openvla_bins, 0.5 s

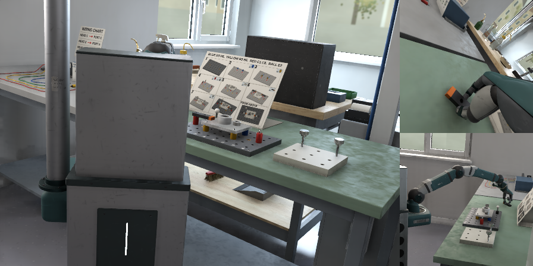R -151 -119 1828, -5 96 28, 0 -28 96, 8, tips 15 31 124, 16 65 125, 7 44 69. Base. Camera 1272, 9 -96 -28

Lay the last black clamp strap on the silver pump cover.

128 125 127 137 95 83 0 128 128 128 128 128 128 128 128 124 128 128 128
